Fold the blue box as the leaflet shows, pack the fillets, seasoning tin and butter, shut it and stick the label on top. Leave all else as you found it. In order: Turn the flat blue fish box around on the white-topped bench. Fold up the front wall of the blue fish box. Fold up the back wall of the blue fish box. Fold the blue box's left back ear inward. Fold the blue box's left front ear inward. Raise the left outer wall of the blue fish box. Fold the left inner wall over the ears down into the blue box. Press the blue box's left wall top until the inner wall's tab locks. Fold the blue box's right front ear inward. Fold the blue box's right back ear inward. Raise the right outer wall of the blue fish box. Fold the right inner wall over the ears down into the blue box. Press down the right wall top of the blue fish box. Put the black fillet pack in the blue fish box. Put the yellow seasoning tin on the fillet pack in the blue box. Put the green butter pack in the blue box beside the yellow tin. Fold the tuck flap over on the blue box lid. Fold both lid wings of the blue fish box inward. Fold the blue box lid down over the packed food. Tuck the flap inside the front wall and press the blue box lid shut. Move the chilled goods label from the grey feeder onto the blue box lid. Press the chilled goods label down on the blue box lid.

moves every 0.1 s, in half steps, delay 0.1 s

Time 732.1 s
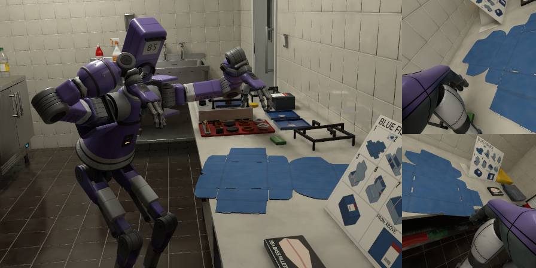C516 R453594615500600500573500431096t515488623i521606624m504606625r487607622e374571594 L550598676500600500428500569096t515512623i521394624m504394625r488393622e531591756

hold
R500496500 L500496500
R500488500e509502496 L500488500e501498494
R498478501e513498494 L498476501e501494490
R498468501e514488496 L498466501e499484488
R500458500e512478497 L500458500e498474489
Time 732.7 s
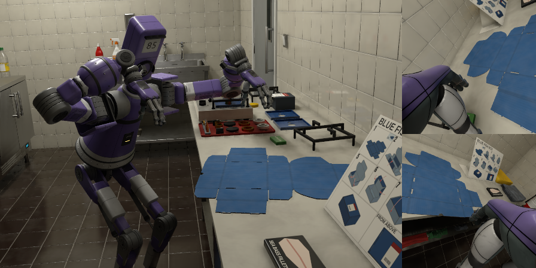C516 R453590615500600500573500431096t515488623i521606624m504606625r487607622e376571593 L550594677500600500428500569096t515512623i521394624m504394625r487393622e531590755

R500448500e513472498 L500450500e498466487
R500444500499500498500e514468500 L500442500499500498500e499464484
R500448500e510466501 L500446500e498464487
R500450500e508462502 L500450500e496460491
R500452500e507460503 L500454500e497458495
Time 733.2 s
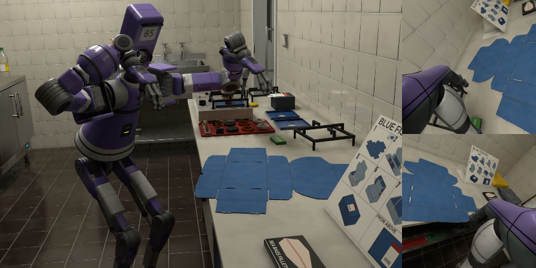C516 R453577615501600500573499431096t515488623i521606624m504606625r487607622e379564593 L550581677501600500428501569096t515512623i521394624m504394625r488393622e531582752

R500454500e504462502 L500454500e497460495
R500452500e505460504 L500450500e497458492
R500456500e504464502 L500456500e497462495
R500458500e502462503 L500458500e495462496
R500452500e502458503 L500452500e495458496
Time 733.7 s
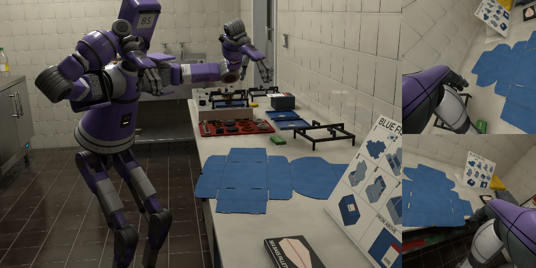C516 R453565615501600500573499431096t515488623i521606624m504606625r487607622e380554594 L550569677501600500428501569096t515512623i521394624m504394625r487393622e530571750

R498450501e501456504 L500448500e495454496
R499452503e499456506 L498452501e493456497
R500452500e499456506 L498452501e493456497
R500450500e499456506 L500452500e492454498
R500452500e496456508 L500452500e490454499
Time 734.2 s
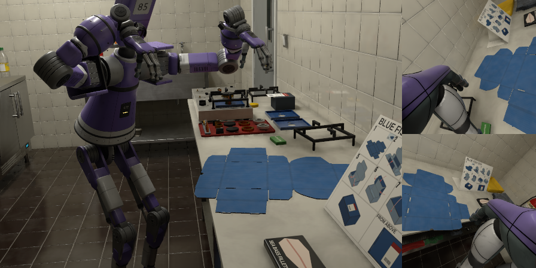C516 R453552615501600500573499431096t515488623i521606624m504606625r487607622e380543595 L550556677501600500428501569096t515512623i521394624m504394625r487393622e529560749

R500454500e496454508 L500452500e490454499
R500456500e494456509 L500454500e488456501
R500462500e492460510 L500462500e488460501
R502468499e492464510 L502470499e487466502
R502478499e491472511 L502480499e485472503
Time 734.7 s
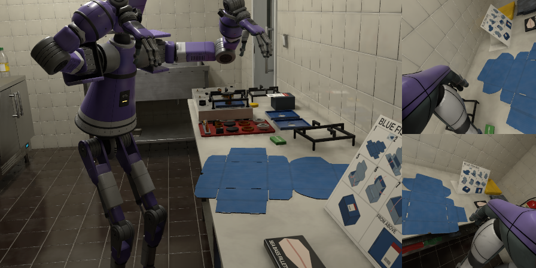C516 R453540615501600500573499431096t515488623i521606624m504606625r487607622e379531597 L550544677501600500428501569096t515512623i521394624m504394625r487393622e526548749

R502492499501500502500 L503494498501500502500e490488499
R502500499 L502502496e495500496
hold
R500494500
hold
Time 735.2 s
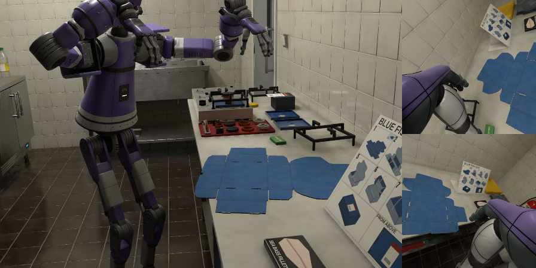C516 R453539614500600500573500431096t515488623i521606624m504606625r487607622e378528599 L550544676500600500428500569096t515512623i521394624m504394625r487393622e524545748

hold
R500498500
B500498501
B500496503
B501494505
B501491507
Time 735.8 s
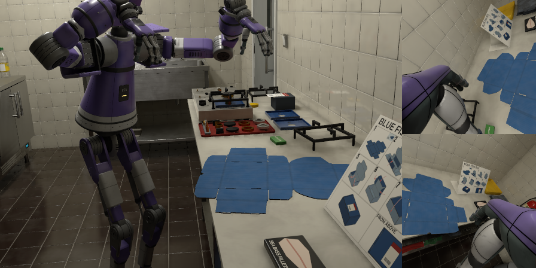C516 R453539614500600500573500431096t515488623i521606624m504606625r487607622e378528598 L550544676500600500427500569096t515512623i521394624m504394625r487393622e523545748

B502489509
B502486511
B502484512
B502482513
B502480515
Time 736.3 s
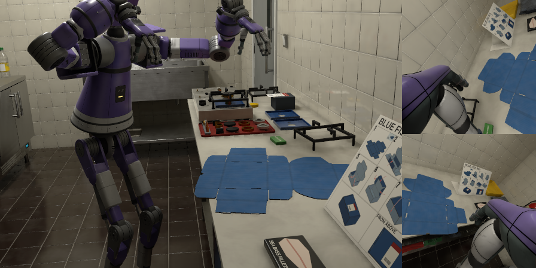C516 R453539611500600500575500434096t515488623i521606624m504606625r487607622e378528592 L548543676500600500425500566096t515512623i521394624m504394625r487393622e519545747

B503478518
B503476519
B503474520
L500500500 B504472521
B504470523
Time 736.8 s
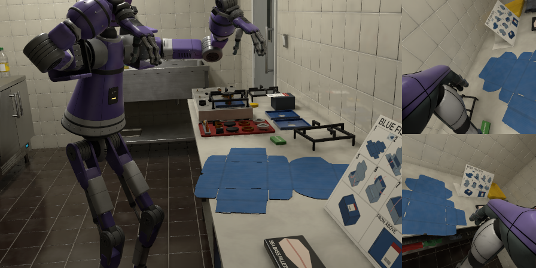C516 R453539605500600500579500439096t515488623i521606624m504606625r487607622e379528581 L543543676500600500421500561096t515512623i521394624m504394625r487393622e510545745

B504468525
B504468526
B505466526
B505464527
B505463528
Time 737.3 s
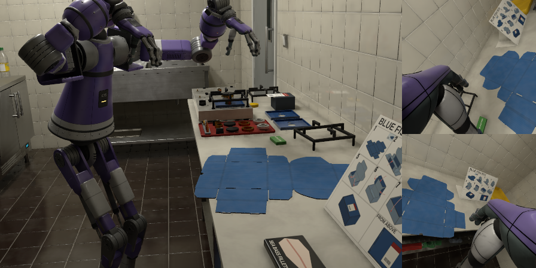C516 R453539596500600500584500446096t515488623i521606624m504606625r487607622e382528566 L537543675500600500416500554096t515512623i521394624m504394625r487393622e497545740

B505462530
B505462530
B506461531
B506459532
B506459532
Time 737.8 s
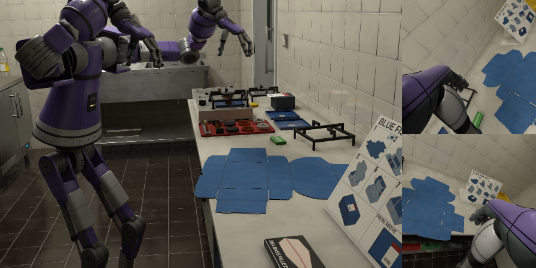C516 R455539585500600500590500455096t515488623i521606624m504606625r487607622e388528547 L529543672500600500411500545096t515512623i521394624m504394625r487393622e483545733

B506458532
B506457533
B506458532
B506458533
B506458532
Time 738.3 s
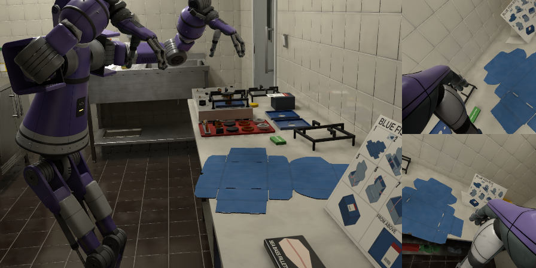C516 R458539573500600500594500466096t515488623i521606624m504606625r487607622e396528528 L522543669500600500406500534096t515512623i521394624m504394625r487393622e469545724

B506457533
B506458533
B506459532
B506459532
B505460532
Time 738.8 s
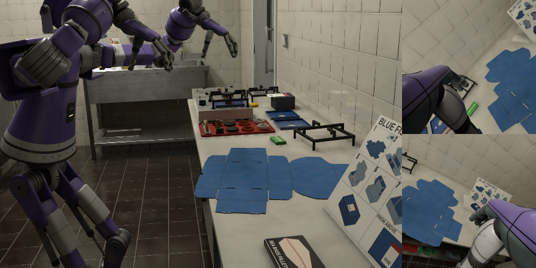C516 R462539562500600500597500477096t515488623i521606624m504606625r487607622e406528510 L515543664500600500403500523096t515512623i521394624m504394625r487393622e455545713

B505461531
B505461530
B505463528
B505465527
B505466526
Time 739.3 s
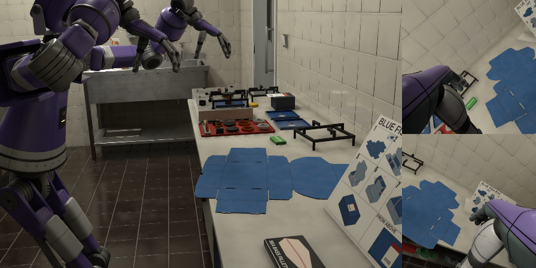C516 R467539552500600500599500488096t515488623i521606624m504606625r487607622e417528495 L508543660500600500401500512096t515512623i521394624m504394625r487393622e444545702

B504468525
B504469524
B504471523
B504472522
B503474520
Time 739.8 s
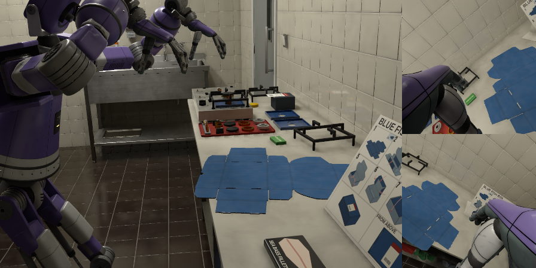C516 R472539545500600500600500497096t515488623i521606624m504606625r487607622e428528483 L503543656500600500400500503096t515512623i521394624m504394625r487393622e436545692

B503476518
B503478517
B503481515
B502483514
B502485512
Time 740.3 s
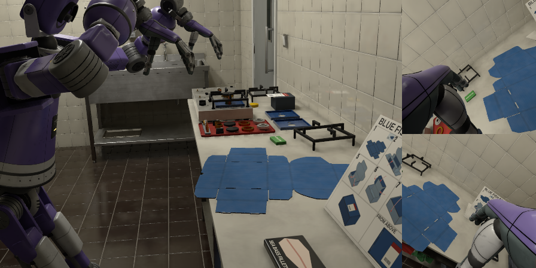C516 R477539539500600500600500504096t515488623i521606624m504606625r487607622e436528475 L500543652500600500400500496096t515512623i521394624m504394625r488393622e431545684

B501487510
B501489508
B501491506
B501494504
B500497503
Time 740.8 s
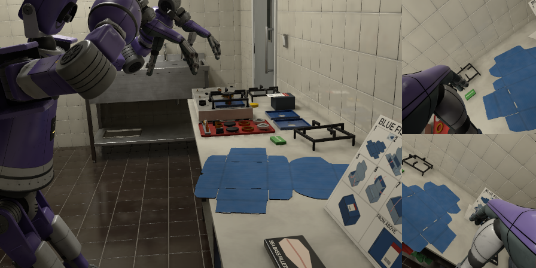C516 R479539537500600500600500507096t515488623i521606624m504606625r487607622e440528471 L499543650500600500400500493096t515512623i521394624m504394625r488393622e428545679

hold
hold
hold
hold
hold
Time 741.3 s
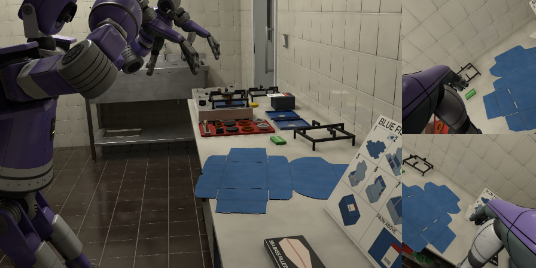C516 R479539537500600500600500508096t515488623i521606624m504606625r487607622e441528470 L498543650500600500400500492096t515512623i521394624m504394625r487393622e427545679

Lt509495502i500496498m500499500
Lt540471500i502488494m500489498r500496499
Lt559440485i504472483m500473493r498485494
Lt549415465i505464474m500465486r497476489
Lt508411452i504470476m500469483r496473484
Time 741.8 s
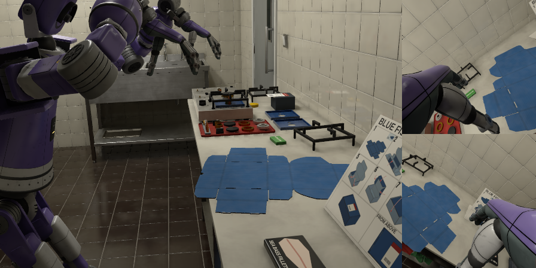C516 R479539537500600500600500508096t515488623i521606624m504606625r487607622e441528470 L498543650500600500400500492090t552488624i523385620m504382624r487388620e427545679

Lt483437463i502486486r497482487
Li501496495m500490491r498489491
Li501499498m501493493r499492492
Lt494496498r499494493
Rt509505502i500504498m500501500 Lt497499500
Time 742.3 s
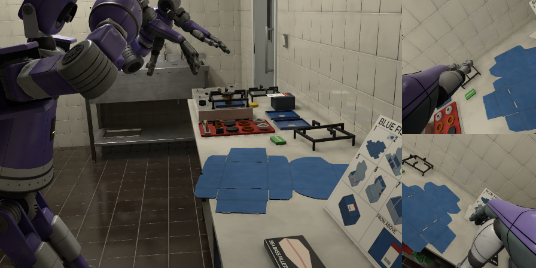C516 R479539537500600500600500508096t515488623i521606624m504606625r487607622e441528470 L498543650500600500400500492030t558398575i526357598m504349604r483359602e427545679

Rt540530500i501512494m500511498r500505499
Rt559560485i504528483m500527493r498515494
Rt549585465i505536474m500535486r497524488 Lt500499499
Rt508589452i505530476m501531483r496527484
Rt484563463i503514486m501517488
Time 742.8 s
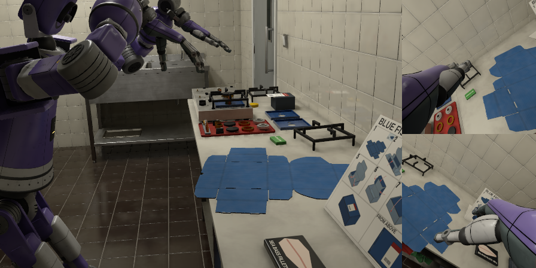C516 R479539537500600500600500508075t574540612i524628612m504631619r486621616e441528470 L498543650500600500400500492030t555397575i527357597m505346602r482355597e427545679

Ri501504495m500510491r498510492
Rt487510495i500502497m500507493r499505495 Lt501500500
Rt494503499i500501498m500505495r499504495
R501502502r500504495
R500506507504500502500t498501500r500503496 Lt497499500
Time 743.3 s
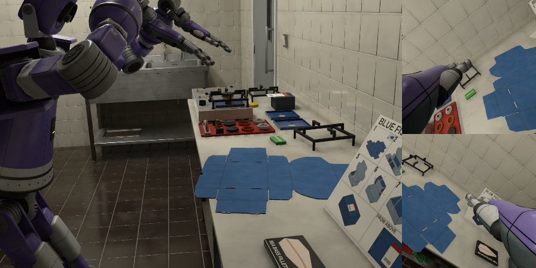C516 R479539537500600500600500508030t557603575i527644597m504653603r483641602e441528470 L498543650500600500400500492030t557396574i527357597m505346602r482355597e427545679

R499512517512502507500t499501500
R500518526519504511500
R500524536527508516500e503516501 Lt501501500
R498530547535510520500e503518501 Lt502501500
R496532555542514527500e504524502
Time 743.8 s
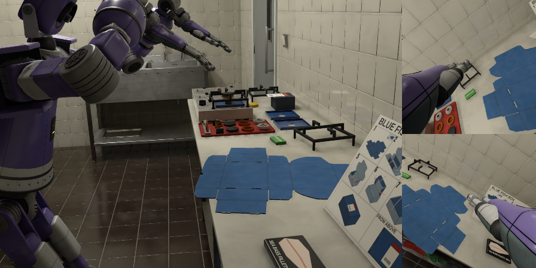C516 R479543542493599513600506505029t555604575i527643596m504654602r483644598e442530471 L498543650500600500400500492029t554395574i527357597m505346602r482355597e427545679

R494536564548516536500e508534504
R493532572554522541500e506536506
R491534578558528551500e505542504
R491524578562534557500e502544503
R493522577565538570500e501552504
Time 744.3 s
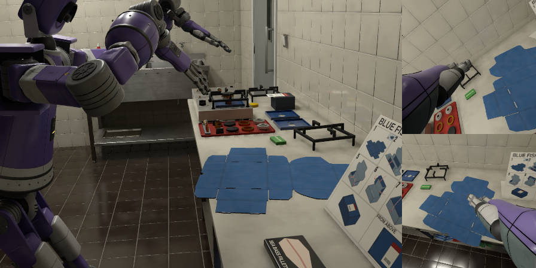C516 R477550561470577556592538498029t555604575i527643596m505654602r483644598e443538472 L499543650500600500400500493030t556396574i527357597m505346602r482355597e427545679

R500514572565544580500e498556504
R511510567567550590500e496558505
R524510558565554601500e493562504
R538512547565558613500e489564505
R551514533566560622500e483562504
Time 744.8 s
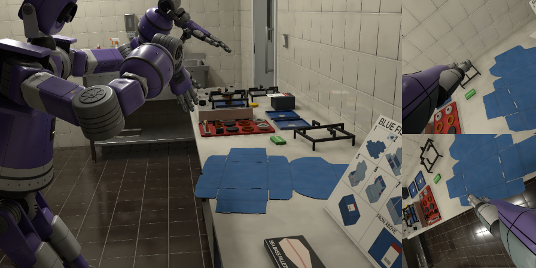C516 R478551581472505596542590508029t555604575i527643596m505654602r483644598e443553473 L498544650500600500400500492030t556396574i527357597m505346602r482355597e427545679

R559522521564558626500e479560502
R560524511566556629500e478556503
R553518503564550618500e479544502
R544518497563546614500e481534500
R538522489563542607500e484526498
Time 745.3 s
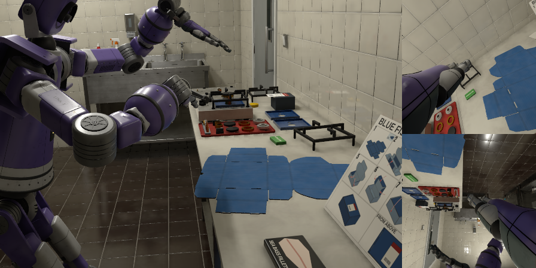C516 R495554586547458577459567562029t555604575i527643596m505654602r483644598e438567474 L499543650500600500400500493030t556396574i527357597m505346602r482355597e427545679

R534532482560540602500
R532550476559540603500
R525564469559540600500e483524499
R517580465557542597500e483524499
R510590460553544594500e484520498
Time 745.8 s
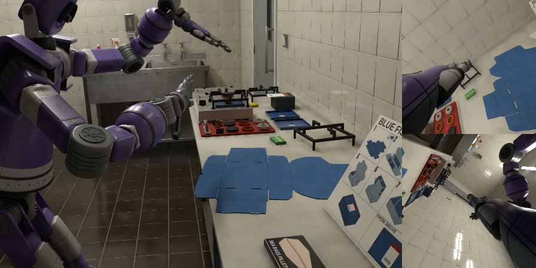C516 R506566579594498534466481592029t555604575i527643596m505654602r483644598e435573474 L498543650500600500400500492030t556396574i527357597m505346602r482355597e427545679

R497598459549544588500e486518500
R484602458545546583500e486516500
R474604457539548577500e487514499
R466600456533548572500e487514499
R458594458528546563500e487514499
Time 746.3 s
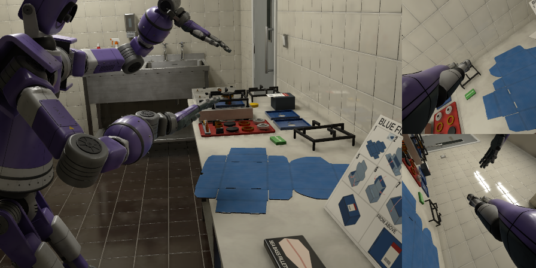C516 R503594567579560510536441572029t555604575i527643596m505653602r483644598e431578474 L498543650500600500400500493030t556396574i527357597m505346602r482355597e427545679

R452586460522546555500e490512499
R447580460519544550500e490510499
R449568462514540543500e490508499
R449558467511536538500e493508500
R454548470507532532500e496506501
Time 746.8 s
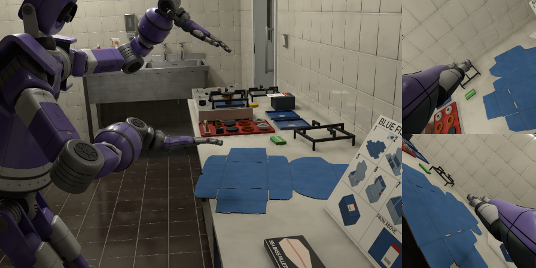C516 R489617557543590502584459536029t555604575i527643596m505654602r483644598e427581474 L498543650500600500400500493030t556396574i527357597m505346602r482355597e427545679

R459538474502526525500e496506501
R468528480500520519500e496504501
R476522485500514514500e498504501
R484512491501510509500e498502501
R492506496
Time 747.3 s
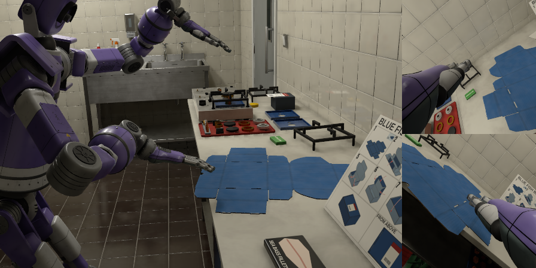C516 R478627550523597498596477515029t555604575i527643596m505654602r483644598e426583474 L498543650500600500400500492030t556396574i527357597m505346602r482355597e427545679

hold
hold
hold
R503500501 L503506498
R511506505 L513536484501506497500
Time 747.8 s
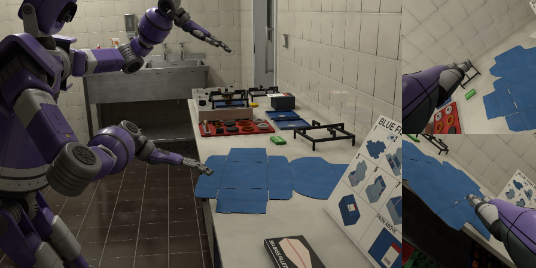C516 R477628550521598498597479512029t555604575i527643596m505654602r483644598e426583474 L499543650500600500400500492030t556396574i527357597m505346602r482355597e427545679

R518514509 L527572468501512494500
R523520513 L534594461500514493500
R523520513 L536594460500514493500
R522520514 L536592460500514493500
R522518514 L536590460500514493500
